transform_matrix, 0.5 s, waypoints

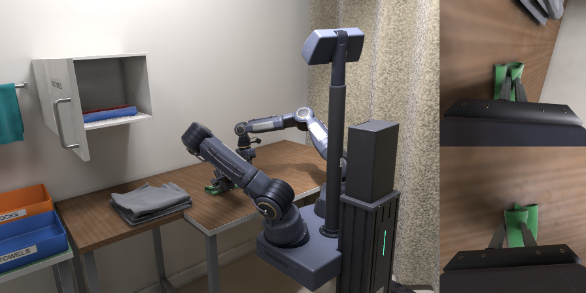R 562 -111 41, -15 0 -99, -99 5 15, 35. L 539 112 29, 77 -1 -64, 64 -1 77, 8. Base. Camera -684 951 665, 78 -56 -28, -59 -80 -6
right matrix: -0.054 -0.987 -0.154 0.562 -0.999 0.054 0.002 -0.111 0.006 0.154 -0.988 0.041; gripper: 0.035
left matrix: 0.011 0.638 0.770 0.539 1.000 -0.009 -0.007 0.112 0.003 0.770 -0.638 0.029; gripper: 0.008
base: 0.000 0.000 0.000

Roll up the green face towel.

right matrix: -0.054 -0.987 -0.153 0.559 -0.999 0.054 0.002 -0.111 0.006 0.153 -0.988 0.021; gripper: 0.032
left matrix: 0.011 0.640 0.768 0.539 1.000 -0.009 -0.006 0.112 0.003 0.768 -0.640 0.029; gripper: 0.007
